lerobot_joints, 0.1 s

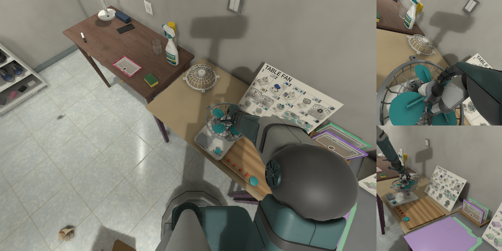R joints -80 43 103 -5 6, 148 601 181, -6 4 -100, 26 96 2, 69, tips 15 5 124, 21 88 125, 4 89 125. Torso joints 715. Base. Head 90 65. Camera -60 234 884, 0 42 -91, 100 0 0
{"j1.pos": -79.9, "j2.pos": 43.2, "j3.pos": 103.4, "j4.pos": -5.2, "j5.pos": 6.4, "grip.pos": 71, "thumb_x.pos": 15.2, "thumb_y.pos": 4.8, "thumb_z.pos": 124.0, "index_x.pos": 21.1, "index_y.pos": 88.1, "index_z.pos": 125.3, "middle_x.pos": 4.3, "middle_y.pos": 88.8, "middle_z.pos": 125.4, "t1.pos": 714.9, "forward.pos": 0.0, "left.pos": 0.0, "turn_left.pos": 0.0, "pan.pos": 89.9, "tilt.pos": 65.0}

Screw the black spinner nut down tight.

{"j1.pos": -79.9, "j2.pos": 43.1, "j3.pos": 103.4, "j4.pos": -5.2, "j5.pos": 6.4, "grip.pos": 61, "thumb_x.pos": 15.2, "thumb_y.pos": 10.8, "thumb_z.pos": 124.0, "index_x.pos": 21.1, "index_y.pos": 83.1, "index_z.pos": 125.3, "middle_x.pos": 4.3, "middle_y.pos": 83.8, "middle_z.pos": 125.4, "t1.pos": 714.9, "forward.pos": 0.0, "left.pos": 0.0, "turn_left.pos": 0.0, "pan.pos": 89.9, "tilt.pos": 65.0}
